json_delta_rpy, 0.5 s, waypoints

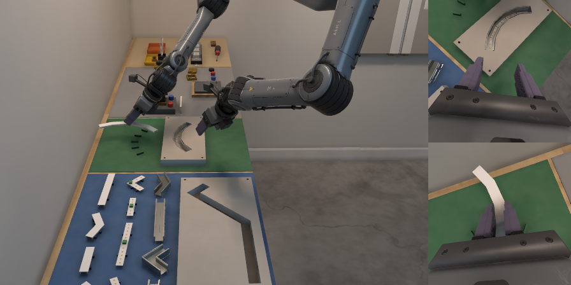R 551 -313 73, 58 -28 -76, -42 -91 1, 20. L 335 -49 137, 20 -61 -77, -95 -31 0, 60. Base. Camera 771 1261 845, -29 -83 -48, -95 32 2

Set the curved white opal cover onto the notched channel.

{"right": {"position": {"x": -45.6, "y": 28.6, "z": 3.6}, "rotation": {"roll": 0.6, "pitch": -0.1, "yaw": 32.8}, "grip": 0.15}, "base": {"forward": 0.0, "left": 0.1, "turn_left": 0.0}}
